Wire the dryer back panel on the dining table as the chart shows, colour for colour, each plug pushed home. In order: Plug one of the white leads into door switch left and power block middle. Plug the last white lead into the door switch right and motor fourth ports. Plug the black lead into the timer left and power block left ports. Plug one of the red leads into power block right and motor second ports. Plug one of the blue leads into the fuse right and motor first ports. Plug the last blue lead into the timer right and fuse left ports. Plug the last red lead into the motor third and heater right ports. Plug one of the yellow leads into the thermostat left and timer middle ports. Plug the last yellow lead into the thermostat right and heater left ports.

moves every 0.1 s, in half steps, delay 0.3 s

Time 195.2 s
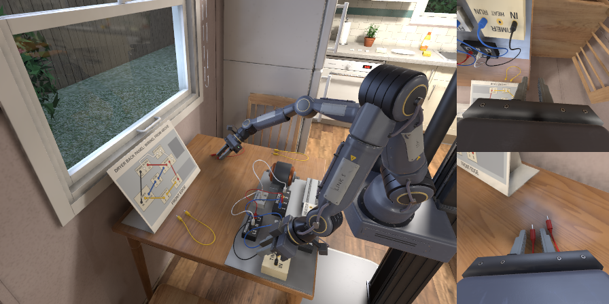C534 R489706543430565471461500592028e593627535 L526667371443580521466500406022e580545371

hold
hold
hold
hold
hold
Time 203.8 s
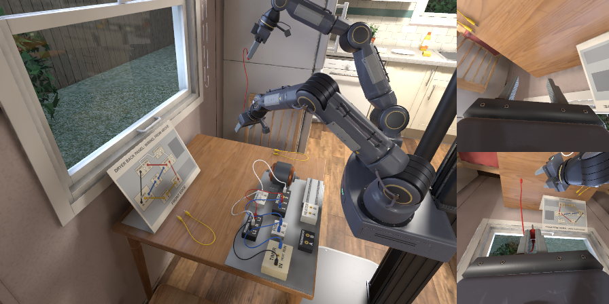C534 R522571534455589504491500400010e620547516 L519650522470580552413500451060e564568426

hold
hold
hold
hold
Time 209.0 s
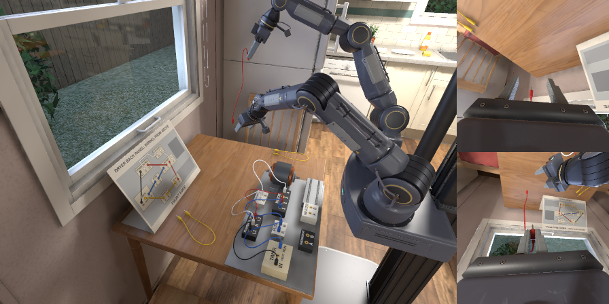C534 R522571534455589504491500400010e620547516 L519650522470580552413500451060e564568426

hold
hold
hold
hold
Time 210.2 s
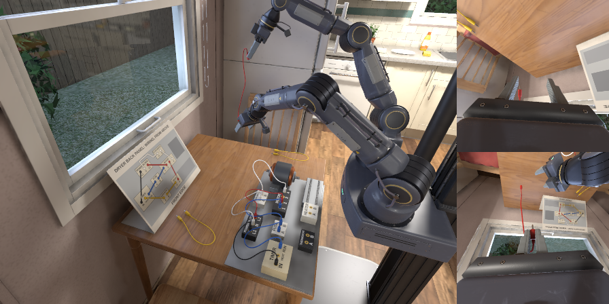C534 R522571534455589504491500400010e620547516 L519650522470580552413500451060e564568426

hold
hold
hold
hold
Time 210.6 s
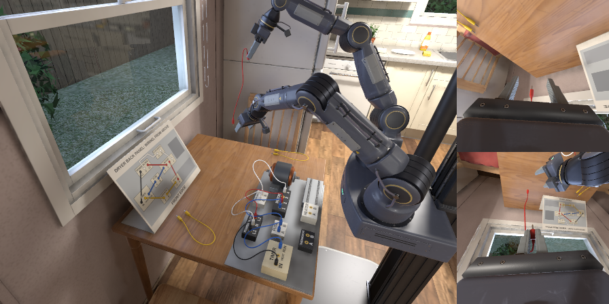C534 R522571534455589504491500400010e620547516 L519650522470580552413500451060e564568426

hold
hold
hold
hold
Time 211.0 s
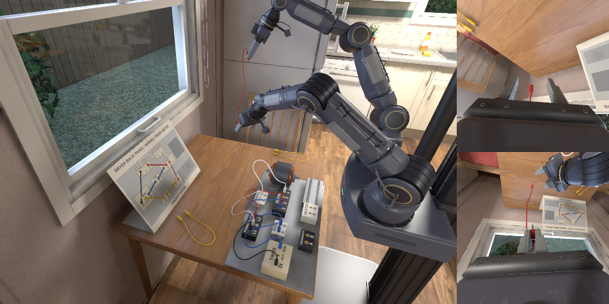C534 R522571534455589504491500400010e620547516 L519650522470580552413500451060e564568426

hold
hold
hold
hold
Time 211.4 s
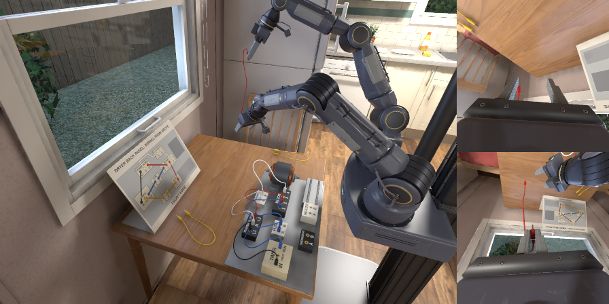C534 R522571534455589504491500400010e620547516 L519650522470580552413500451060e564568426

hold
hold
hold
hold
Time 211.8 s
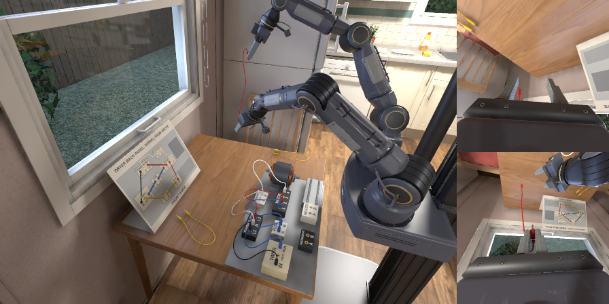C534 R522571534455589504491500400010e620547516 L519650522470580552413500451060e564568426

hold
hold
hold
hold
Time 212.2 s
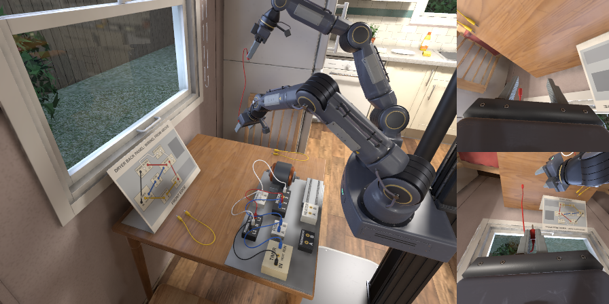C534 R522571534455589504491500400010e620547516 L519650522470580552413500451060e564568426

hold
hold
hold
hold
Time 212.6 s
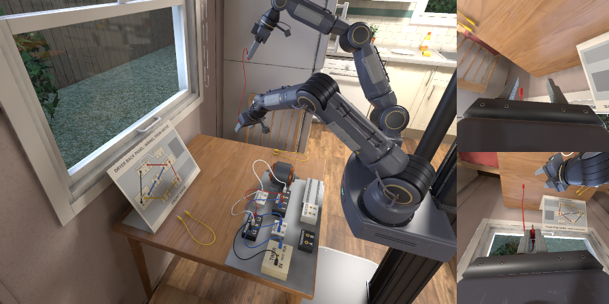C534 R522571534455589504491500400010e620547516 L519650522470580552413500451060e564568426

hold
hold
hold
hold
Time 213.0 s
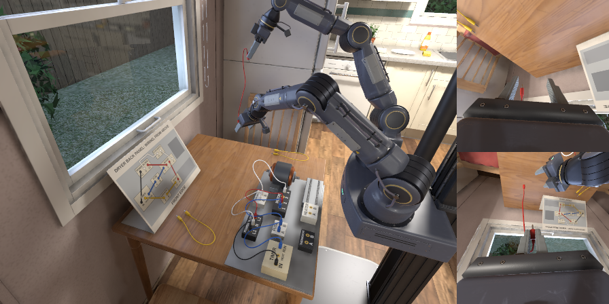C534 R522571534455589504491500400010e620547516 L519650522470580552413500451060e564568426

hold
hold
hold
hold
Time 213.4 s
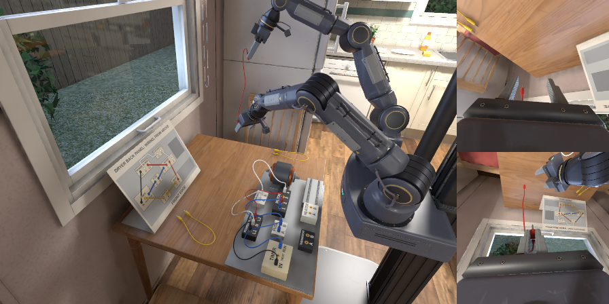C534 R522571534455589504491500400010e620547516 L519650522470580552413500451060e564568426

hold
L499498510501500497468
L498498527502500496500
L497498544503500493500
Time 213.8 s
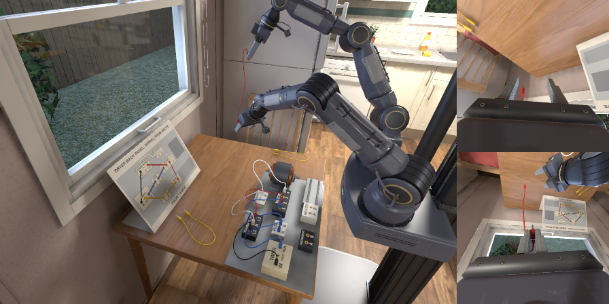C534 R522571534455589504491500400010e620547516 L519650522470580552413500451060e564568426

L497498554505500492500
L495498555505498492500
L494498551504498495500
L491498541
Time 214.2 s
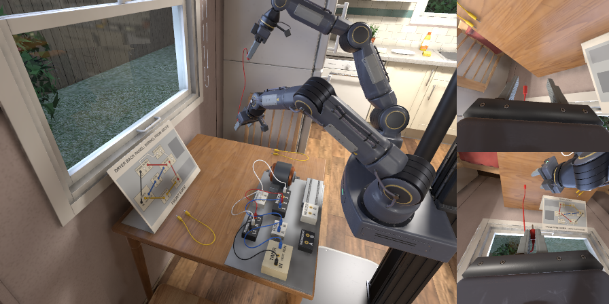C534 R522571534455589504491500400010e620547516 L518650527473580553413503451054e563573429

L487498532
L489498524
L491500515500500500500
hold
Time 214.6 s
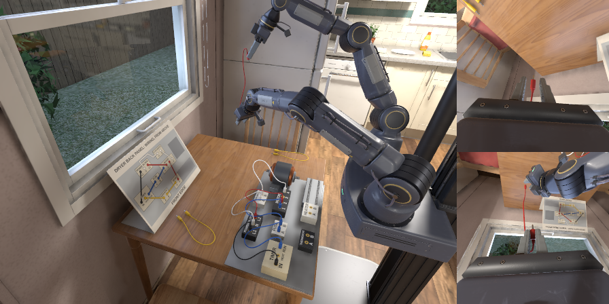C534 R522571534455589504491500400010e620547516 L516650539476580555414508450028e563583438

hold
hold
L501498497500500500472
hold
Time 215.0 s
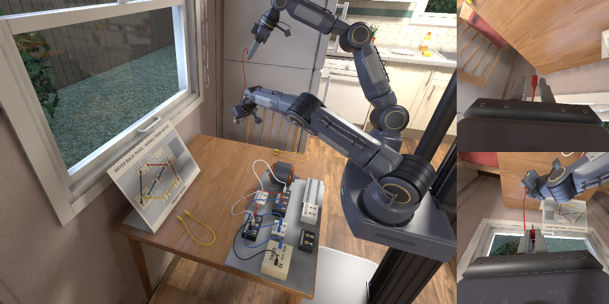C534 R522571534455589504491500400010e620547516 L514651543476580555414508450028e563589442

hold
hold
hold
hold
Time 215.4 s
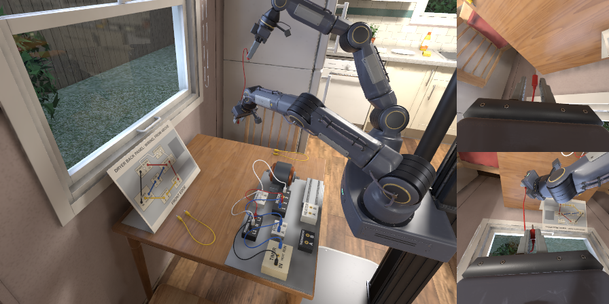C534 R522571534455589504491500400010e620547516 L514651543476580555414508450028e563589442

hold
hold
B496500500
B483500501
B468500501
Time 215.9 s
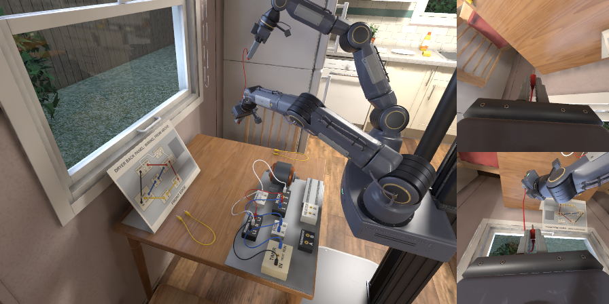C534 R522571534455589504491500400010e620547516 L514651543476580555414508450011e563589442

B459501501
L507492496 B458501501
B466500502
B481500501
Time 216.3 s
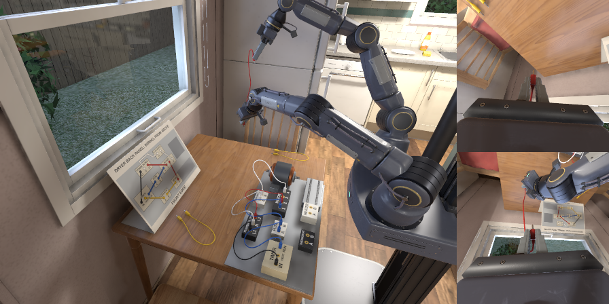C534 R530571530455589504491500400010e627547513 L522651540476580555414508450011e570588439

hold
hold
hold
hold
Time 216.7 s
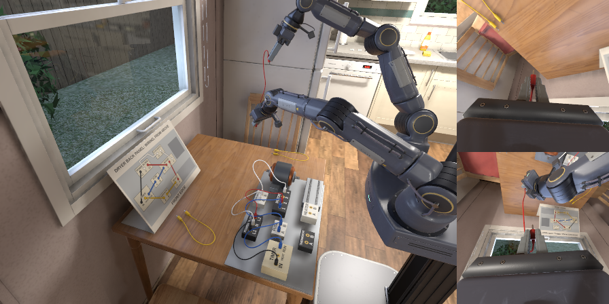C534 R542571525454589504492500400010e639548508 L534650534475580555414508450011e584589434

hold
hold
hold
R507516496500498500500 L503496493
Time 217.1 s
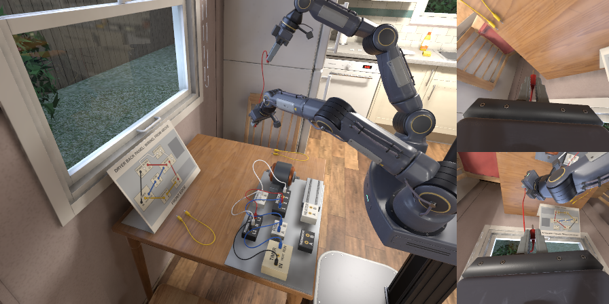C534 R541571526455589504492500400010e640547508 L533650535476580554414508450011e584589434

R514538496499496503500 L506488487500498500500
R523564495499492506500 L513474468500496500500
R530584495499490506500 L521466447500494500500
R532592494499490506500 L527466426500492500500
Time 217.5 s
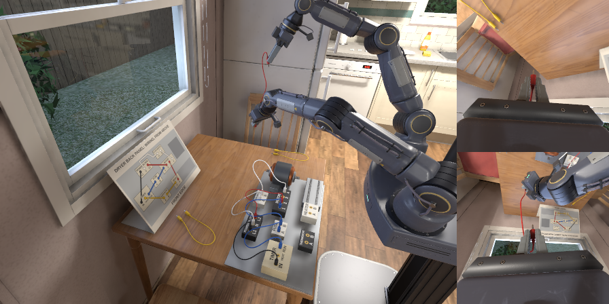C534 R542574525454589503493500400010e641547508 L533650534476580554414508450011e584588434

R530596491499488506500 L532472416502492499500
R532596487499488506500 L533480410502494496500
R535592480499490506500 L535490409502494496500
R535594473500490504500 L536494408504494495500
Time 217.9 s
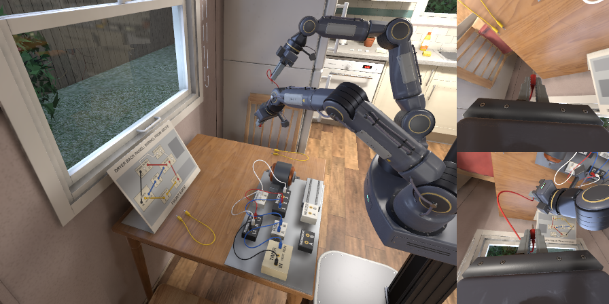C534 R548593525451587499500499400010e653543512 L538643522472580554417508445011e584574424

R536588467500488504500 L536496411504494495500
R539588461499488506500 L535498409504496495500
R540586455499490506500 L536500408505496497500
R539582449499490506500 L536502408505494497500
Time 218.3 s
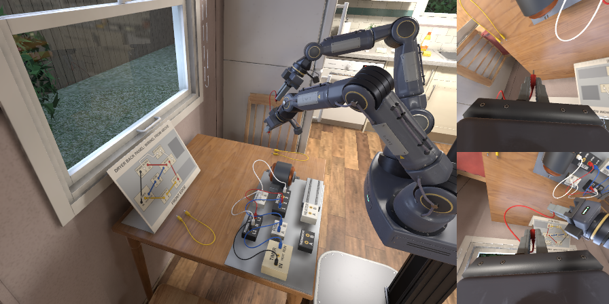C534 R555614521447585494508498400010e660542515 L546641502472579555420512441011e588558409

R538576445499488506500 L535502414503494498500
R539576442499488506500 L533510415503494498500
R541574441500490507500 L531522419503492501500
R541574438500490507500 L526544429501490502500
